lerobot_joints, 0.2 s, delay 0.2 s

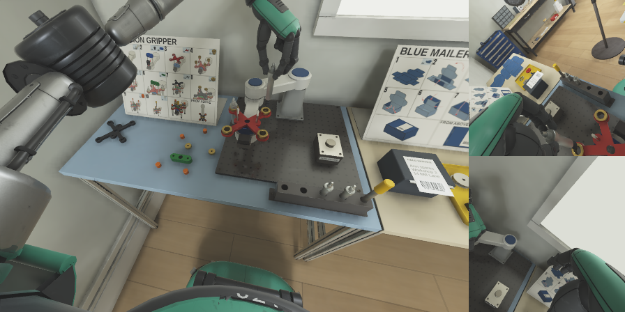R joints 117 45 -53 94 78 -114 42, 478 -213 498, 0 -1 -100, 100 0 0, 96, tips 15 -12 123, 21 106 124, 4 106 125, -13 107 122, -28 104 102. L joints 101 14 -71 51 115 -95 -68, 560 9 273, -1 -1 -100, 36 93 -1, 13, tips 15 -31 124, 25 -58 126, 7 -59 125, -10 -43 56, -22 -42 51. Torso joints 231. Base. Head 11 45. Camera 139 16 481, 59 14 -80, 19 -98 -3
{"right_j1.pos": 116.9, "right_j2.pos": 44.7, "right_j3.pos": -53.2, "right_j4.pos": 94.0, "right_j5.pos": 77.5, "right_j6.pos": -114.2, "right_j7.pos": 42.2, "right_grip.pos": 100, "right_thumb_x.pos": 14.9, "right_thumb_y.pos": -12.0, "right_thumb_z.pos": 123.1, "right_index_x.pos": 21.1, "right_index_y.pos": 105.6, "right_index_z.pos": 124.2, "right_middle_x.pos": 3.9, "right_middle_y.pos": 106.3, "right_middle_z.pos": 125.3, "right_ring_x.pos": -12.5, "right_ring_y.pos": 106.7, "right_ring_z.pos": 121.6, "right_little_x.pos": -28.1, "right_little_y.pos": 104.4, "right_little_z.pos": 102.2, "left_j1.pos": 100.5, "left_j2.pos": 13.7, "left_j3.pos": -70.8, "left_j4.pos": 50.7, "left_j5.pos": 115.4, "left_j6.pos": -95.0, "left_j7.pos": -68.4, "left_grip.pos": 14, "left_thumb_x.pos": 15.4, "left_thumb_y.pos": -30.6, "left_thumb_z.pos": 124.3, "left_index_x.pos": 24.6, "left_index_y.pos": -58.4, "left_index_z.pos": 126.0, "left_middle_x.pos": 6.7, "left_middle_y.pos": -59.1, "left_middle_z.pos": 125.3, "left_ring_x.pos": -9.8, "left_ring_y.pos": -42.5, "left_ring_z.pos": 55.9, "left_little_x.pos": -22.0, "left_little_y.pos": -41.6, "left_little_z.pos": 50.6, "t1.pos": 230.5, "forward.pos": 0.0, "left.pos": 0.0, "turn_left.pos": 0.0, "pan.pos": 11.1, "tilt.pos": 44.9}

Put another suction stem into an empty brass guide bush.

{"right_j1.pos": 116.9, "right_j2.pos": 44.7, "right_j3.pos": -53.1, "right_j4.pos": 94.0, "right_j5.pos": 77.5, "right_j6.pos": -114.2, "right_j7.pos": 42.2, "right_grip.pos": 100, "right_thumb_x.pos": 14.9, "right_thumb_y.pos": -12.0, "right_thumb_z.pos": 123.1, "right_index_x.pos": 21.1, "right_index_y.pos": 105.6, "right_index_z.pos": 124.3, "right_middle_x.pos": 3.9, "right_middle_y.pos": 106.3, "right_middle_z.pos": 125.3, "right_ring_x.pos": -12.6, "right_ring_y.pos": 106.7, "right_ring_z.pos": 121.6, "right_little_x.pos": -28.1, "right_little_y.pos": 104.3, "right_little_z.pos": 102.2, "left_j1.pos": 99.7, "left_j2.pos": 14.0, "left_j3.pos": -71.0, "left_j4.pos": 50.4, "left_j5.pos": 114.4, "left_j6.pos": -94.0, "left_j7.pos": -69.1, "left_grip.pos": 0, "left_thumb_x.pos": 17.7, "left_thumb_y.pos": -43.0, "left_thumb_z.pos": 120.9, "left_index_x.pos": 22.6, "left_index_y.pos": -49.4, "left_index_z.pos": 123.0, "left_middle_x.pos": 6.4, "left_middle_y.pos": -54.9, "left_middle_z.pos": 123.5, "left_ring_x.pos": -9.9, "left_ring_y.pos": -42.0, "left_ring_z.pos": 56.4, "left_little_x.pos": -21.7, "left_little_y.pos": -41.7, "left_little_z.pos": 50.6, "t1.pos": 230.5, "forward.pos": 0.0, "left.pos": 0.0, "turn_left.pos": 0.0, "pan.pos": 11.1, "tilt.pos": 44.9}
